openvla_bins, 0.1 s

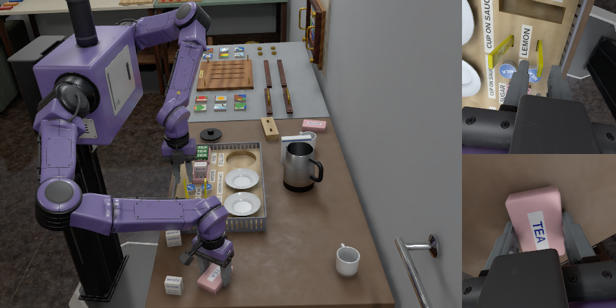R -41 316 1185, 5 83 56, 85 26 -46, 57. L -140 70 1355, 9 83 55, -100 6 6, 27. Base. Camera 937, -5 -83 -56

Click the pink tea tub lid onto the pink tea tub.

128 124 125 128 128 128 130 133 121 126 128 134 132 74 128 128 128
